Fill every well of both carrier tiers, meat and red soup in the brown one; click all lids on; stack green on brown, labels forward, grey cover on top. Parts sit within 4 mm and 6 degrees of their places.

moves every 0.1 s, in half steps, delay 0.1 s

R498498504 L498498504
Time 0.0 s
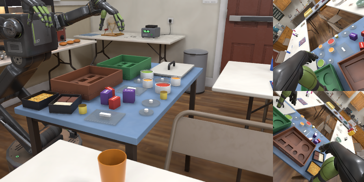C520 R392522541500600500594500465096t515488623i521606624m504606625r487607622l472604602e303498519 L467534588499600500406499535096t515512623i521394624m504394625r487393622l472396602e438508671

hold
Li501500500r500511501l500502501
R500496502 L500498502i502500500m501500500r500542494l502524507
Lm502500500r502564467l506554496
Li502500500r503552448l507562468
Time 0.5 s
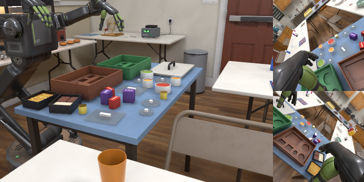C520 R392522541500600500594500465096t515488623i521606624m504606625r487607622l472604602e303498519 L467534588499600500406499535096t515512623i522395624m504394625r487421620l473410608e438508671

Lr502525456l504538454
Ll502512462
Lr500500495l500500484
Lr500499495l501500495
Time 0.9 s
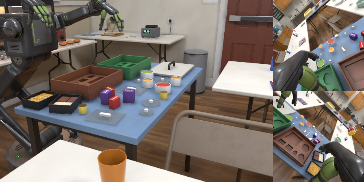C520 R392522541500600500594500465096t515488623i521606624m504606625r487607622l472604602e303498519 L467534588499600500406499535096t515512623i524395624m506394625r490461571l478461563e438508671

hold
Ri501500500r500489501l500498501
Ri502500500m501500500r500458494l502476507 Ll500500499
Rm502500500r502436467l506446496
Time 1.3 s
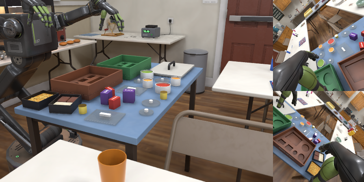C520 R392522541500600500594500465096t515488623i522605624m504606625r487600622l472603603e303498519 L467534588499600500406499535096t515512623i524395624m506394625r490460567l479461560e438508671

Rm502500500r503448447l507438468
Ri501500500r502475456l504462454
Rr501496479l502488462
Rl500500484
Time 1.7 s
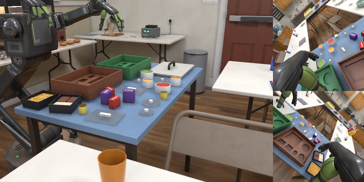C520 R392522541500600500594500465096t515488623i523605624m506606625r490539572l478538570e303498519 L467534588499600500406499535096t515512623i524395624m506394625r490460566l479461560e438508671

Rr500501495l501500495
Rl500500498
R498498498502502498500r500500498
R497498490504506496500r500500499
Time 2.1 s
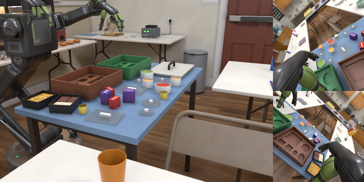C520 R392522541500600500594500465096t515488623i524605624m506606625r490540567l479539560e303498519 L467534588499600500406499535096t515512623i524395624m506394625r490460566l479461560e438508671

R498496480508510497500
R497496472513514495500r500501499e488520495
R496498463517516494500e484526494
R497502455519520492500e485536490
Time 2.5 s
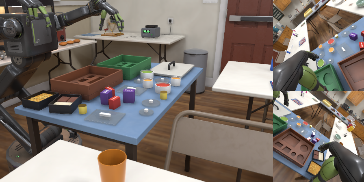C520 R392522535504600508590500457096t515488623i524605624m506606625r490540566l478539560e301502518 L467534588499600500406499535096t515512623i524395624m506394625r490460566l479461560e438508671

R497506449523522492500e491544487
R498512445527524493500e493550485
R500518442529524493500e498556484
R504526440531524495500e502558484
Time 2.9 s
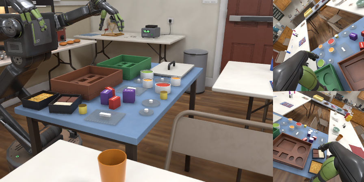C520 R392523526512597523583503444096t515488623i524605624m506606625r490540566l478539560e299511515 L467534588499600500406499535096t515512623i524395624m506394625r490460566l479461560e438508671

R508538443534526498500e510566483
R513546447536524498500e518570482
R523554454536522500500e526566485
R534562463536520504500e536564484
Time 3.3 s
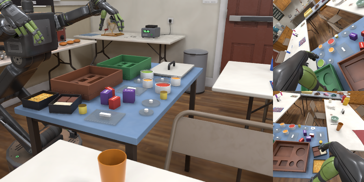C520 R395532512522585547571519432096t515488623i524605624m506606625r490540566l478539560e301525511 L467534588499600500406499535096t515512623i524395624m506394625r490460566l479461560e438508671

R543570472536518506500e550566485
R556570484533514509500e558560488
R564572499531512513500e571548489
R571568511527510515500e577542494
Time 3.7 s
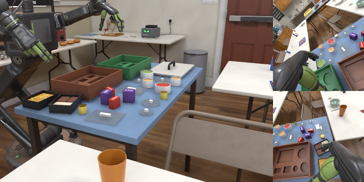C520 R406547506525571566560542432096t515488623i524605624m506606625r490540566l478539560e312539508 L467534588499600500406499535096t515512623i524395624m506394625r490460566l479461560e438508671

R578566524522506518500e587528497
R581560532516504522500e590516501
R582552541510504523500e594506506
R580544544504502522500e595494510
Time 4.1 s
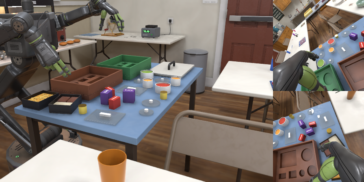C520 R423561512518562576550561438096t515488623i524605624m506606625r490540566l478539560e330546508 L467534588499600500406499535096t515512623i524395624m506394625r490460566l479461560e438508671

R576534546498502524500e595486516
R570524543492504523500e594476520
R564512539486504523500e584466525
R557502532480504520500e580454526
